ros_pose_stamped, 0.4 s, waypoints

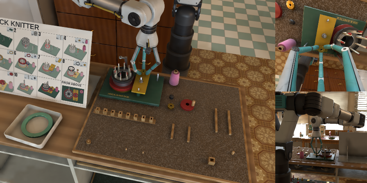R 394 -128 871, 1 -2 -100, -27 -96 2, 19, tips 0 -15 199, 15 8 199, -14 7 199. Base. Camera 1184 8 1583, -68 -13 -72, -23 97 4
pose: {position: {x: 0.3945, y: -0.1279, z: 0.8707}, orientation: {x: 0.991, y: -0.135, z: 0.007, w: 0.011}}
gripper: {position: 0.0192}
thumb: {thumb_x: 0.0000, thumb_y: -0.0153, thumb_z: 0.1987}
index: {index_x: 0.0147, index_y: 0.0085, index_z: 0.1994}
middle: {middle_x: -0.0139, middle_y: 0.0075, middle_z: 0.1993}
base: {forward: 0.0000, left: 0.0000, turn_left: 0.000}

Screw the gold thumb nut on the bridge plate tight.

pose: {position: {x: 0.3958, y: -0.1288, z: 0.8706}, orientation: {x: 0.798, y: -0.602, z: 0.013, w: 0.004}}
gripper: {position: 0.0045}
thumb: {thumb_x: 0.0000, thumb_y: -0.0050, thumb_z: 0.1949}
index: {index_x: -0.0015, index_y: 0.0002, index_z: 0.1936}
middle: {middle_x: 0.0024, middle_y: -0.0016, middle_z: 0.1929}
base: {forward: -0.0001, left: -0.0003, turn_left: 0.000}
